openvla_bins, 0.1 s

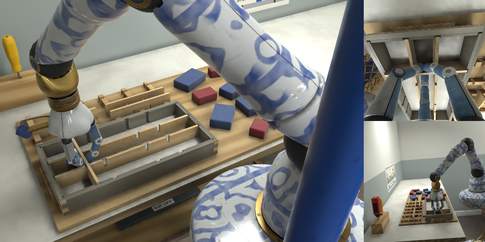R -219 84 838, 5 79 61, 7 -61 79, 5, tips 0 -9 146, 7 2 145, -12 8 147. Base. Camera 1427, 0 -80 -60

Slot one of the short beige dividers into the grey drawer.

128 127 127 128 128 128 12 128 127 128 129 128 128 127 128 128 128 128 128
